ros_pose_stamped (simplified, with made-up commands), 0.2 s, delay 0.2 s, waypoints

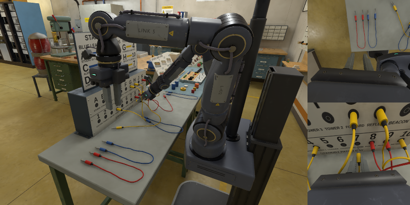R 543 -81 80, 74 0 -67, 0 -100 0, 13. L 341 420 312, 0 1 -100, -15 -99 -1, 26. Base. Camera 19 797 544, 39 -81 -43, -90 -44 1
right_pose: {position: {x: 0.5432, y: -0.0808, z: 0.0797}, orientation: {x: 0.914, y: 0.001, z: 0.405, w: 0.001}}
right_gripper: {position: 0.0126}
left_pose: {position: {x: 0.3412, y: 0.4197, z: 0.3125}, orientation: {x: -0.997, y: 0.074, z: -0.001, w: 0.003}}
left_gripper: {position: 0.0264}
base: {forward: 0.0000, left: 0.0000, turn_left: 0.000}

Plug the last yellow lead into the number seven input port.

right_pose: {position: {x: 0.5458, y: -0.0792, z: 0.0794}, orientation: {x: 0.914, y: 0.001, z: 0.405, w: 0.001}}
right_gripper: {position: 0.0003}
left_pose: {position: {x: 0.3416, y: 0.4197, z: 0.3123}, orientation: {x: -0.997, y: 0.072, z: 0.000, w: 0.001}}
base: {forward: 0.0001, left: 0.0000, turn_left: 0.000}
